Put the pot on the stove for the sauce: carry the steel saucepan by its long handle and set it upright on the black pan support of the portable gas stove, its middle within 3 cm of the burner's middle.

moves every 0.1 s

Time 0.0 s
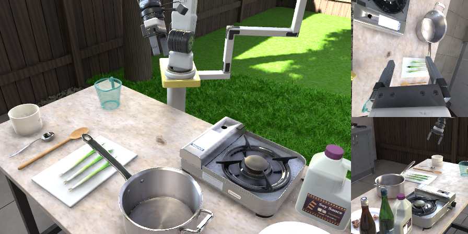C533 R495586463524587456466465413068

hold
R498502496501501499500
R496506490503501499500
R493511481504502498500
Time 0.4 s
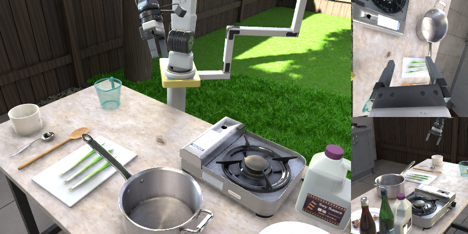C533 R494588460524588459465468412068

R490516473506504497500
R487520467507505496500
R485523463507505496500
R484525461506505496500
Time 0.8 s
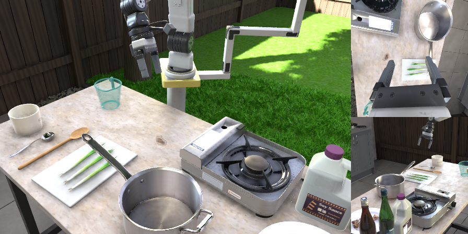C533 R489595448527590465458478412068

R485526461505506497500
R485527462504506498500
R485527462504506498500
R485529463504506498500
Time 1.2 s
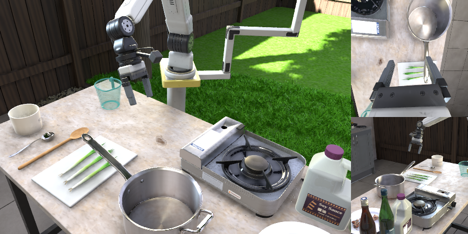C533 R481608429528591470449488415068

R485530464503506498500
R486532466503506499500
R487534467503506499500
R488537469503505499500
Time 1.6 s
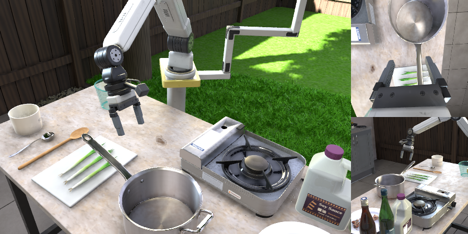C533 R475623414527592472441493419068

R489539473503505498500
R491539479503504498500
R494537485503502499500
R496531491502501499500
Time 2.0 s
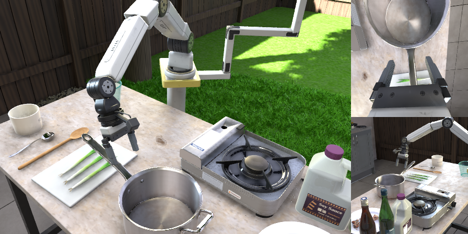C533 R472639406528593476438499422068

R499522496502500499500
R499512499
R500505500
hold
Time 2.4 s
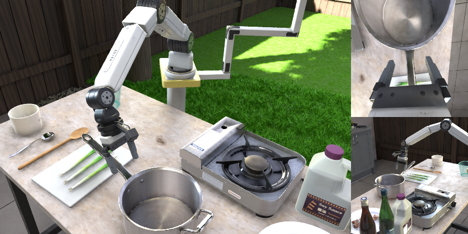C533 R472644405529593477438500422068

hold
R500500500
R500505500
R500511501
R500518500500501500500
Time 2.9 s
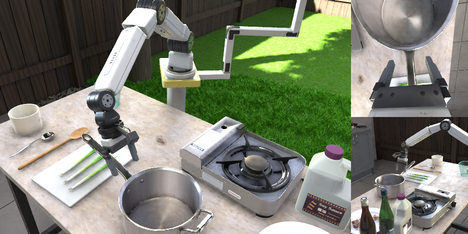C533 R472646405529593477438500422068

R501522500
R502522499
R503520498
R503516497
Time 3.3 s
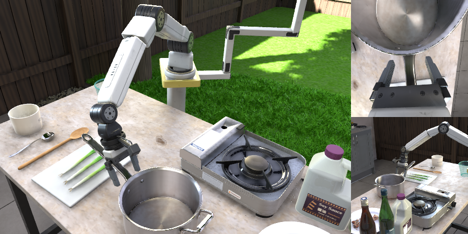C533 R472657405529593477437500422068

R503513497
R503509498
R502506499
hold
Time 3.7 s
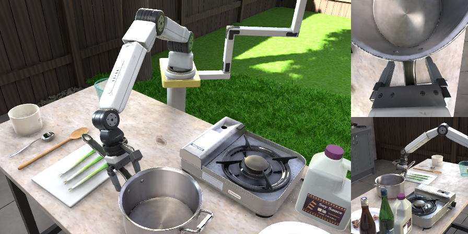C533 R473660404529593477437500422068

hold
R500501500
R500501500500500500460
R500501500500500500460
R500501500500500500460
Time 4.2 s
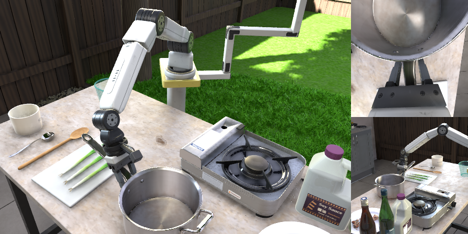C533 R473660404528593477437500422029

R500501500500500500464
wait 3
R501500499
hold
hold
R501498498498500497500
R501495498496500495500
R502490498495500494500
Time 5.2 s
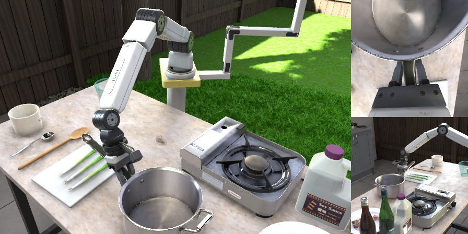C533 R473660404528593477437500423027

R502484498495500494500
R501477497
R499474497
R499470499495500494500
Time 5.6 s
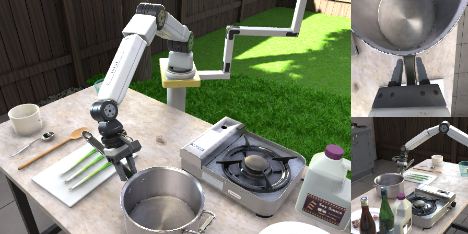C533 R474653403531591474437499423028

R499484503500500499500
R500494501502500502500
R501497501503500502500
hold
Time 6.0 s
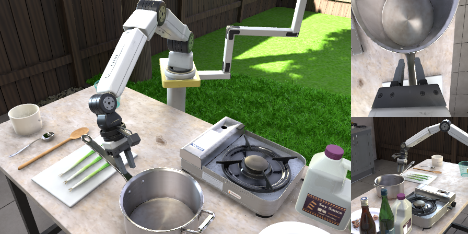C533 R473648404531592475437500423022

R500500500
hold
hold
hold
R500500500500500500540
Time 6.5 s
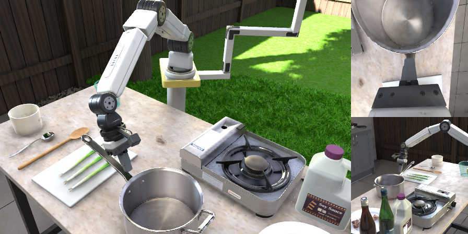C533 R473647404530592475437500423000

R500500500500500500540
R500500500500500500540
R500500500500500500532
hold
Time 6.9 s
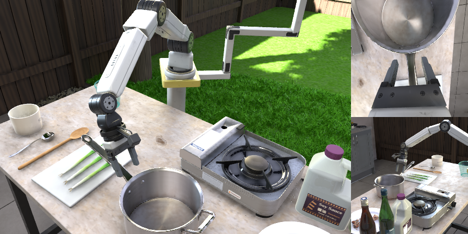C533 R473647404530592475437500423051

hold
R500501500500500500517
R498506501
R497512501501500501500
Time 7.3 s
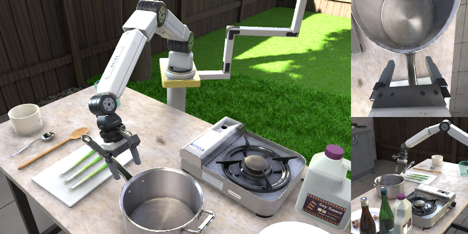C533 R473649404530592476437500423068

R498519500501499501500
R501522499501499501500
R503520498
R503515497
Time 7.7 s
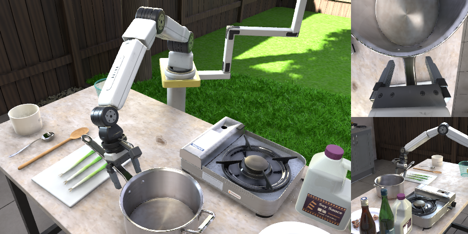C533 R473657404529593477437501422068

R502510497
R502507499
hold
R500501500
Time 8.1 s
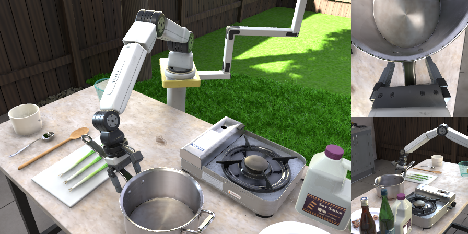C533 R474660403529593477437500422068

R500501500500500500460
R500501500500500500460
R500500500500500500460
R500500500500500500460
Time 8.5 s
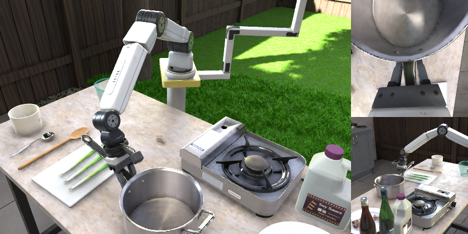C533 R474660403528593478437500422027

R500500499499500500470
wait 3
R501498498498500497500
R502495498496500495500
R502490498495500494500
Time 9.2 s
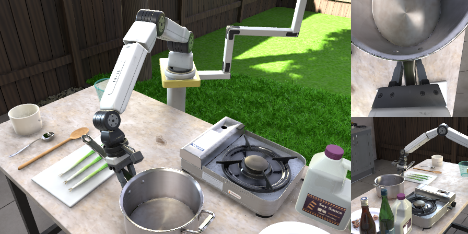C533 R474660403528593477437500422027

R502484498495499493500
R500477497
R499473496
R499470498496501496500
